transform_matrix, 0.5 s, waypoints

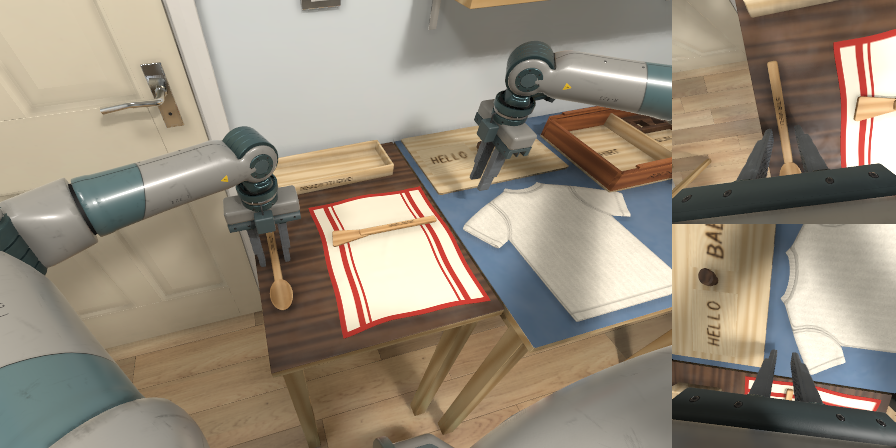R 619 -278 80, 8 0 -100, -100 1 -8, 26. L 573 208 18, 0 0 -100, 1 -100 0, 40. Base. Camera 104 182 598, 66 -15 -73, -25 -97 -2
right matrix: -0.012 -0.997 0.077 0.619 -1.000 0.012 -0.002 -0.278 0.001 -0.077 -0.997 0.080; gripper: 0.026
left matrix: 1.000 0.008 -0.002 0.573 0.008 -1.000 0.000 0.208 -0.002 0.000 -1.000 0.018; gripper: 0.040
base: 0.000 0.000 0.000

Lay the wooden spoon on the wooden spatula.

right matrix: -0.012 -0.997 0.077 0.620 -1.000 0.012 -0.001 -0.278 0.000 -0.077 -0.997 0.080
left matrix: 1.000 0.017 -0.002 0.573 0.017 -1.000 0.000 0.208 -0.002 0.000 -1.000 0.018; gripper: 0.000
